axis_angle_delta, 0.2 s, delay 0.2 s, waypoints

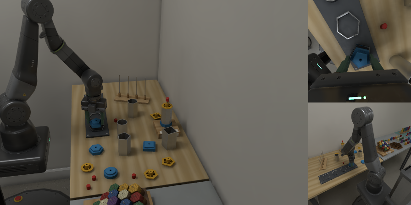R 397 60 850, 0 -1 -100, 95 -31 0, 59. Base. Camera 391 -1177 1672, 20 84 -50, 98 -21 4

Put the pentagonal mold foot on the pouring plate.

position: 0.1 0.0 -0.5; rotation: -0.04 -0.50 -0.86 0.1; gripper: 5.7
base: 0.0 0.0 0.0
